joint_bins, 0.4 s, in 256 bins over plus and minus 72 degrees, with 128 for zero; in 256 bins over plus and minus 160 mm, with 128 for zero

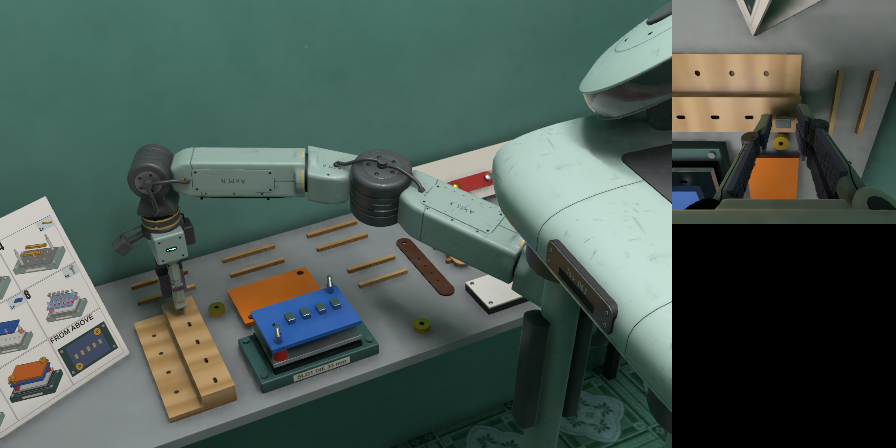R joints -31 99 -95 43 -80 94 -23, 645 549 850, 0 0 -100, 99 13 0, 31. Torso joints 593. Base. Camera -557 571 1774, 80 -21 -57, -29 -96 -5

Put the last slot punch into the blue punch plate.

128 127 128 129 128 127 128 66 128 128 128 128
